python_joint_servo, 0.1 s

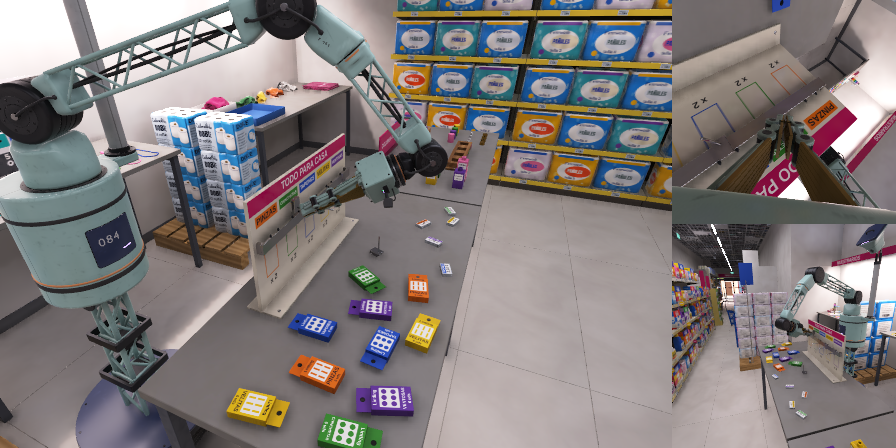R joints -24 68 73 -3 105 49, 624 242 1099, -82 -41 -40, 0 -71 71, 3. Torso joints 340. Base. Camera 1067 -562 1574, -36 79 -50, 91 41 -1
arm.servo_j([-0.411, 1.183, 1.275, -0.048, 1.837, 0.850])
arm.gripper.move(0.003)
torso.move(0.340)
base.move(0.000, 0.000, 0.000)

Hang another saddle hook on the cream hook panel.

arm.servo_j([-0.412, 1.189, 1.275, -0.041, 1.827, 0.852])
arm.gripper.move(0.000)
